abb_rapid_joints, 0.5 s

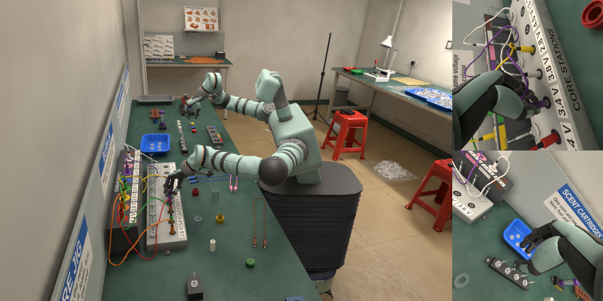R joints 101 54 -33 111 121 -141 113, 571 -119 212, 0 0 -100, 99 13 0, 22, tips 13 22 105, 20 57 106, 5 56 106. L joints 108 97 -87 118 79 -59 24, 610 345 70, 29 47 -83, -77 63 9, 3, tips 13 -29 105, 20 -43 105, 5 -47 106. Torso joints 71. Base. Camera 436 1305 747, -2 -89 -45, -100 0 5
T_ROB_R: MoveAbsJ [101.0,54.0,-32.7,111.1,120.6,-140.5,112.6], vmax, fine, tool0;
T_ROB_R: g_MoveTo 21.7;
T_ROB_R: Set_thumb [12.7,22.3,104.7];
T_ROB_R: Set_index [20.3,56.6,105.7];
T_ROB_R: Set_middle [5.3,56.4,105.5];
T_ROB_L: MoveAbsJ [108.5,97.2,-86.7,117.8,79.3,-59.2,23.9], vmax, fine, tool0;
T_ROB_L: g_MoveTo 3.4;
T_ROB_L: Set_thumb [13.3,-29.1,104.7];
T_ROB_L: Set_index [19.8,-43.0,104.8];
T_ROB_L: Set_middle [4.6,-47.3,106.1];
Set_torso [70.8];
Set_base [0.0,0.0,0.0];

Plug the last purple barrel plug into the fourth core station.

T_ROB_R: MoveAbsJ [101.0,54.0,-32.7,111.0,120.6,-140.5,112.6], vmax, fine, tool0;
T_ROB_R: g_MoveTo 22.1;
T_ROB_R: Set_thumb [12.9,22.3,104.7];
T_ROB_L: MoveAbsJ [108.2,97.2,-86.7,115.9,82.2,-57.7,21.1], vmax, fine, tool0;
T_ROB_L: g_MoveTo 0.0;
T_ROB_L: Set_thumb [14.3,-45.3,98.6];
T_ROB_L: Set_index [17.9,-36.9,102.5];
T_ROB_L: Set_middle [4.6,-38.3,102.1];
